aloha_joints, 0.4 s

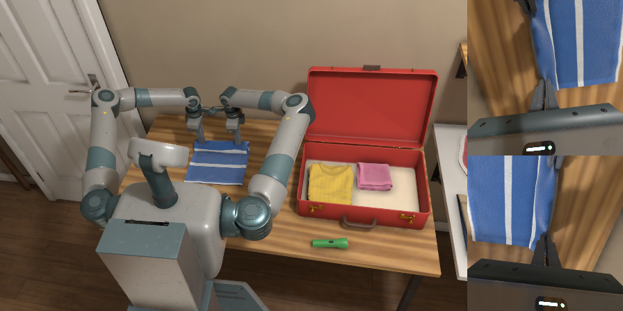R joints 101 19 -109 86 99 -74 -24, 671 -77 814, 5 -1 -100, 100 -2 5, 4. L joints 105 20 -116 87 103 -69 -29, 670 92 813, 5 0 -100, -100 3 -5, 4. Torso joints 574. Base. Camera -578 -393 2050, 67 19 -72, 15 -98 -11
[1.827, 0.348, -2.026, 1.526, 1.795, -1.203, -0.510, 0.03, 1.757, 0.340, -1.910, 1.503, 1.721, -1.297, -0.427, 0.03, 0.574, 0.000, 0.000, 0.000]

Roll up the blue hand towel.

[1.806, 0.327, -2.015, 1.451, 1.842, -1.246, -0.572, 0.00, 1.738, 0.323, -1.897, 1.427, 1.767, -1.327, -0.493, 0.00, 0.574, 0.000, 0.000, 0.000]
